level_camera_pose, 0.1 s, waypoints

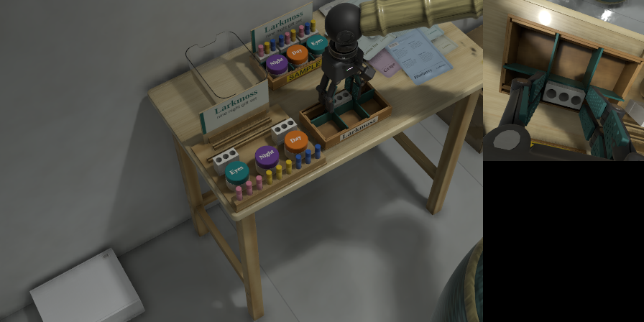R 154 1264 1083, 0 100 0, -86 0 -51, 63. Camera 1324, -5 81 58, 100 6 0
R539816521500600500414500449063

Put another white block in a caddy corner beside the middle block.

R538813521500600500414500449063
